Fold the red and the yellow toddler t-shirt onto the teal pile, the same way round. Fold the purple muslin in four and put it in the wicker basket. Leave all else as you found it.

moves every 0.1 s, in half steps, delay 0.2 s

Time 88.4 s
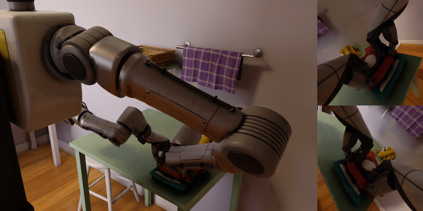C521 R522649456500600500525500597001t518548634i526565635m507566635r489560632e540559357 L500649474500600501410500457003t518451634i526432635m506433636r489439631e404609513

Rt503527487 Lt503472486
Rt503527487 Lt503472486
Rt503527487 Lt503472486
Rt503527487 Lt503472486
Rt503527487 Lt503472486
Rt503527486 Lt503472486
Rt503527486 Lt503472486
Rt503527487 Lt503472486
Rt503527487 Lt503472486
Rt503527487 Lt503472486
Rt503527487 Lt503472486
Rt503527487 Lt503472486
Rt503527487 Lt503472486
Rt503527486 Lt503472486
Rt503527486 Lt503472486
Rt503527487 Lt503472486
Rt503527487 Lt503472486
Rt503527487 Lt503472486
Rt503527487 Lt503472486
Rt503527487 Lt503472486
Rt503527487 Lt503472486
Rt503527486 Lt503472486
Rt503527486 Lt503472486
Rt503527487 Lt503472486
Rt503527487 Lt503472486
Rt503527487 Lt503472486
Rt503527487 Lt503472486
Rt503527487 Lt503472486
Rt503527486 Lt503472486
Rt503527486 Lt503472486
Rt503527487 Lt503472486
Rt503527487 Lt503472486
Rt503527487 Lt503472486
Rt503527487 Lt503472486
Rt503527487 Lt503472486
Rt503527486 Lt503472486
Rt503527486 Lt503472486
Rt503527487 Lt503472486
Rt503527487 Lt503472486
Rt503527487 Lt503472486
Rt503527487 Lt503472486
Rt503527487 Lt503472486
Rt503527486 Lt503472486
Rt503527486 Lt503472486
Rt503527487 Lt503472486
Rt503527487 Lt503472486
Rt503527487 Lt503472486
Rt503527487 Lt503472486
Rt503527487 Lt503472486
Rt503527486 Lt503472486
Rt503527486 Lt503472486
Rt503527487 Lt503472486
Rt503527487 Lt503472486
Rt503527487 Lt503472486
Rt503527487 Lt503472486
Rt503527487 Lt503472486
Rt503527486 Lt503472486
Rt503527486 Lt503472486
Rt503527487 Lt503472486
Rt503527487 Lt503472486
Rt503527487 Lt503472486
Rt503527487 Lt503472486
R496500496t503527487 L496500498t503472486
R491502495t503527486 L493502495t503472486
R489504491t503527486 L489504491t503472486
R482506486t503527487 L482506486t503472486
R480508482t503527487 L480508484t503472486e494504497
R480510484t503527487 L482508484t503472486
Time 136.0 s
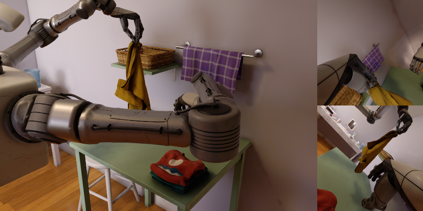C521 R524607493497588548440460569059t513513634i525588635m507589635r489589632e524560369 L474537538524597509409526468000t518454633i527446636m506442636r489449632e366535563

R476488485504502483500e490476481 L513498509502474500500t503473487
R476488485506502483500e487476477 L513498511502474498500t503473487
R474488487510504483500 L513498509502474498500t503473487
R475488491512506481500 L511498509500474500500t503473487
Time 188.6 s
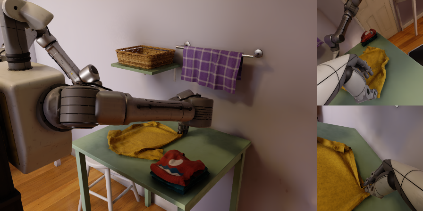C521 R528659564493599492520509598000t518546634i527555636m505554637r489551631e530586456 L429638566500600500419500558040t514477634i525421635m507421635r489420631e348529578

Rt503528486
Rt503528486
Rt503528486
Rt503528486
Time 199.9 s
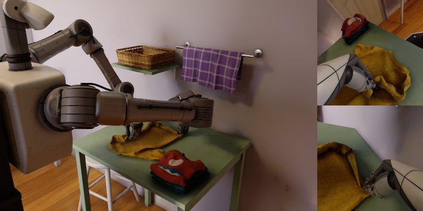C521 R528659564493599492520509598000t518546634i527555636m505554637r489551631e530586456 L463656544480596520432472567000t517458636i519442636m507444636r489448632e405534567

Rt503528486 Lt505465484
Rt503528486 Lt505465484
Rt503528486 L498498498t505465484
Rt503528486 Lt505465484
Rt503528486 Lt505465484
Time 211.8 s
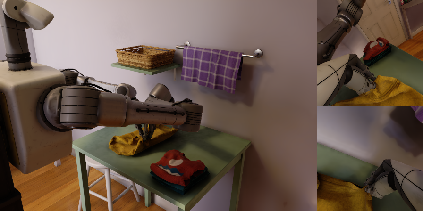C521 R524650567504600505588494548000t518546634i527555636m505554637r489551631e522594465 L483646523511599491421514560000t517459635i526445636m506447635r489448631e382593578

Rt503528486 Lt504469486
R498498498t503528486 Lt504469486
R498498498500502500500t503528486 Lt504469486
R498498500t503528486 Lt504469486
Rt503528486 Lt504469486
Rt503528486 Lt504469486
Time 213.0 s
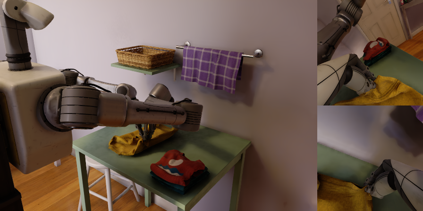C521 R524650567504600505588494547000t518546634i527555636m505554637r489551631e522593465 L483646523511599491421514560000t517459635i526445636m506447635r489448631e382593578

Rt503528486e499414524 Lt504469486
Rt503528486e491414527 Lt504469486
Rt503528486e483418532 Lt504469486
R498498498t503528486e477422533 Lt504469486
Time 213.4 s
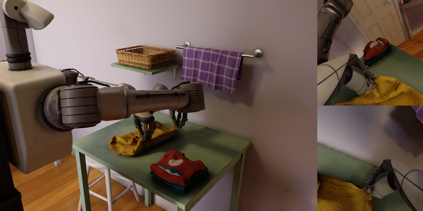C521 R524650567505600505588493547000t518546634i527555636m505554637r489551631e524576469 L483646523511599491421514560000t517459635i526445636m506447635r489448631e382593578

Rt503528486e470428536 Lt504469486
R496496500500502500500t503528486e469450534 L494496501t504469486
R494496501502508500500t503528486e478478523 L489496505500500498500t504469486
R489496505504516500500t503528487 L483494512t504469486
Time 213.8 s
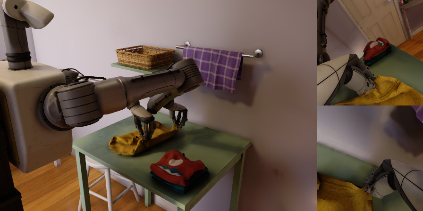C521 R524650567504600505588494547000t518546634i527555636m505554637r489551631e520559475 L483646523511599491421514560000t517459635i526445636m506447635r489448631e382593578

R485498510504522498500t503528487 L474494521500500498500t504469486
R481502512504526498500t503528486 L469494526498500498500t504469486
R481500514506528497500t503528486 L467496526498500498500t504469486
R479502514506530499500t503528486e464518536 L468498524498500498500t504469486
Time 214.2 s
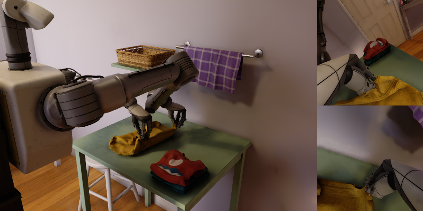C521 R522650568506600507592492537000t518546634i527555636m505554637r489551631e516556480 L480645526512599491422515560000t517459635i526445636m506447635r489448631e377593579

R481502514506528499500t503528486 L470498523498500498500t504469486
R481504514506526499500t503528486 L470502521498500498500t504469486
R483508512504522500500t503528486 L472508521498500498500t504469486
R483512514502520500500t503528487 L472514521498500498500t504469486
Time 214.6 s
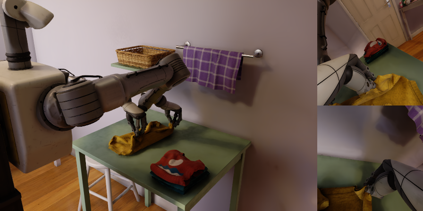C521 R518651572508599510598490517000t518546634i527555636m505554637r489551631e509559487 L473645531514598489422517560000t517459635i526445636m506447635r489448631e368594580

R483516514500520502500t503528487 L474518519500500498500t504469486
R485516512502518502500t503528486 L478520517500500498500t504469486
R489516509502514500500t503528486 L481520514t504469486
R492512505502510500500t503528486 L487516509500500498500t504469486
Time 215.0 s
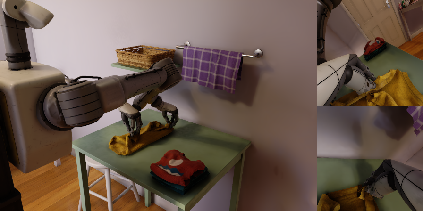C521 R515654576509599510600491501000t518546634i527555636m505554637r489551631e502565492 L467648536515598488422519560000t517459635i526445636m506447635r489448631e360597580

R494508503502508500500t503528486 L490510505t504469486
R498504500t503528486 L496506500t504469486
Rt503528486 L498502498t504469486
Rt503528486 Lt504469486
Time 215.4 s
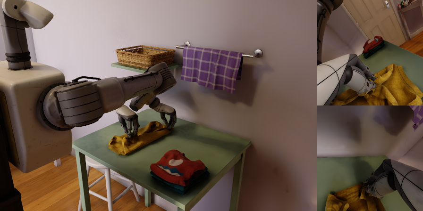C521 R513657578509599511599491492000t518546634i527555636m505554637r489551631e498569495 L464651539517598488422521560000t517459635i526445636m506447635r489448631e355600579

R500498496500500502500t503528486 Lt504469486
Rt503528486 Lt504469486
Rt503528486 Lt504469486
Rt503528486 Lt504469486
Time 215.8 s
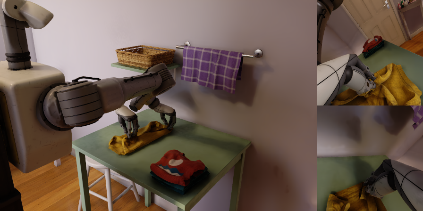C521 R512657578510599511599491492000t518546634i527555636m505554637r489551631e498570495 L464652539517598488422521560000t517459635i526445636m506447635r489448631e355600579

Rt503528486 L502498498t504469486
R502498496t503528486 L502498496t504469486
Rt503528486 L502498496t504469486
Rt503528486 Lt504469486
Rt503528486 Lt504469486
R500496498t503528486 Lt504469486
Rt503528486 Lt504469486
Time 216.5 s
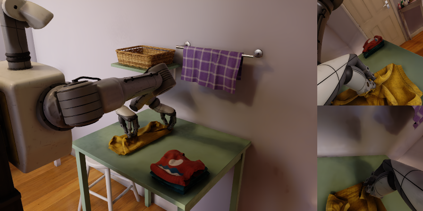C521 R513657578509599511599492492000t518546634i527555636m505554637r489551631e498570495 L464652539516598488422521560000t517459635i526445636m506447635r489448631e355600579

Rt503528486 Lt504469486
Rt503527487 Lt504469486
Rt501516492i496491496m501497496r500507501 L500498498500500502500t502480491i497510495m501501497r500494501
R500498498498500500500t498495499i498508500m502515501r500514501 L500498498502500504500t499502498i500490501m501485501r500486501
Rt496479500i499518500m501519500r500524501 L502498496502500504500t497516500i499482500m501480501r500476501
R500500498t496476501i498520499m500521499r500518500 L500498496504500504500t497521501i499482500m500484500r500483500
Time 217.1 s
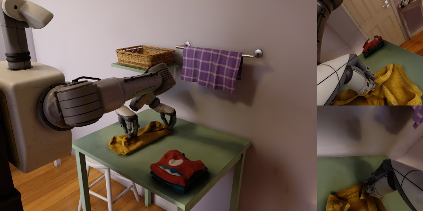C521 R513657578509599511599492492000t518546634i527556636m505554636r489553631e498570495 L464652539516598488422520560000t517458634i526445636m506446635r489447631e355600579

R500498498500500502500t497482501i499516499m500512499r500509499 L500498498505500506500i499484499m500488500r500492499
R498498498t499494500i499507499r500505499 L500496498t499506500i499493499r500495499
Ri500501500 L500496498502500504500
R498498498498500500500 L500498498505500506500m500499500
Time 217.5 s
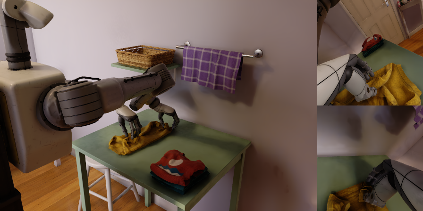C521 R512657578508599510599493492036t514524634i525576635m506577635r489575632e497570495 L464652539513599490422516560034t514475634i525425636m507426635r489426632e357598580

R500498498 L500498498505500506500
R500498498 L500498496502500504500
R500498498498500502500 L500498496502500504500
L500498498504500504500
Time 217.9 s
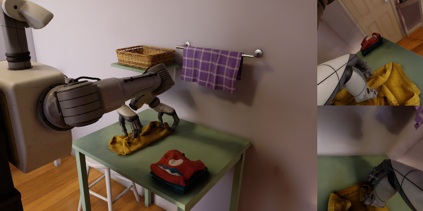C521 R512657578508599509599493492038t514523634i525578635m507578636r489578631e497570496 L464652539510599492421513560038t514477634i525423635m507422636r489422631e359595581

hold
hold
L500498496
hold
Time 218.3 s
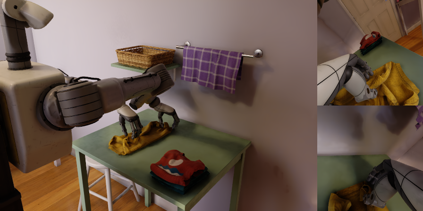C521 R512657578507599508599494492038t514523634i525577635m507578636r489578631e497570496 L464652539507600495421509560038t514477634i525423635m507422636r489422631e360594581

L500498498500500502500
R500494498500494500500 L498496498
R498488500498484500500 L496492500502500504500
R500480500498474498500 L488486503505500506500
R500476500498468498500 L482484504507500507500
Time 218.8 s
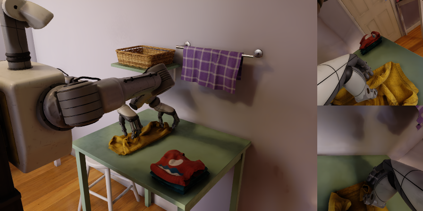C521 R512657579507599508600494494038t514523634i525577635m507578636r489578631e497570496 L463652539507600495421509561038t514477634i525423635m507422636r489422631e360594581

R500476498498466498500e525470485 L479484506507500507500
R500476496498466500500 L478484504505500508500
R501480492498464500500 L482486504
R503482488498464498500 L484488504502498502500
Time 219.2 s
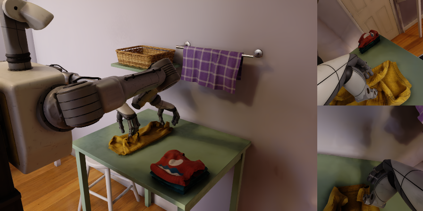C521 R512653579506600507598492519038t514523634i525577635m507578636r489578631e502564493 L459649541502600499421502561038t514477634i525422635m507422636r489422631e360589583

R502486478498466498500 L484490502
R501484472498466500500 L484488502500498500500
R500484468498464500500e536472464 L482488502
R500484464498464500500 L482490502500498500500
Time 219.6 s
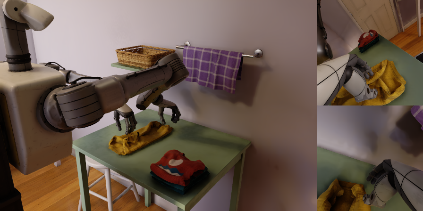C521 R512649576506600506590492543038t514523634i525577635m507578636r489578631e509559487 L455646543500600500420500560038t514477634i525422635m507422636r489422631e357586584

R498484460498466498500 L480490504500496500500
R497488458498466498500 L482492504
R496488462498464500500 L482492504500498502500
R494490460496464500500 L482494504500498502500
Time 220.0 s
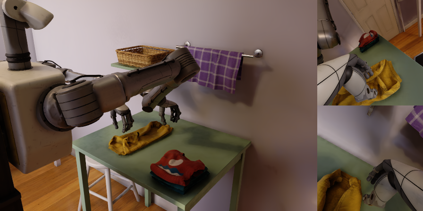C521 R512646569506600506575492566038t514523634i525577635m507578636r489578631e517552478 L451644544501600500419501558038t514477634i525422635m507422636r489422631e352584584

R489492455496468500500e526480459 L482494504500496500500
R485492451496470502500 L480496504500494500500
R478492446496472504500 L478498504500494500500
R475494440494476505500 L478498504500494500500
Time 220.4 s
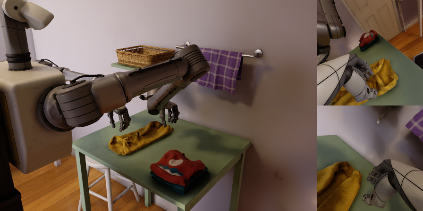C521 R510645560505600505556493582038t514523634i525577635m507578636r489578631e524548468 L448643545500600500417500556038t514477634i525422635m507422636r489422631e348583584

R471496439494478505500e516484464 L478498504500494500500
R470496443494480503500 L482498504500494500500
R470496451496482502500 L485500506500494500500
R475498458496486502500 L488500503
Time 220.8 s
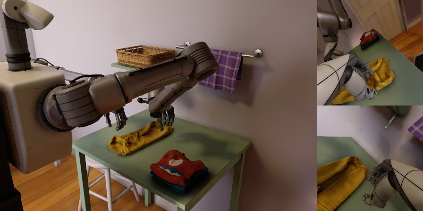C521 R504644548502600503540497592038t514523634i525577635m507578636r489578631e529545459 L443643546500600500415500552038t514477634i525422635m507422636r489422631e342582583

R482500466496490502500 L492500501500498502500
R485500475498494502500 L494498501500498502500
R493498487498496502500 L496498500500498500500
R498498496
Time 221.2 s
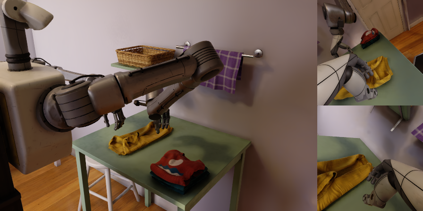C521 R499643540501600500531499595038t514523634i525577635m507578636r489578631e531544453 L441643548500600500413500550038t514477634i525422635m507422636r489422631e339581583

hold
hold
hold
hold
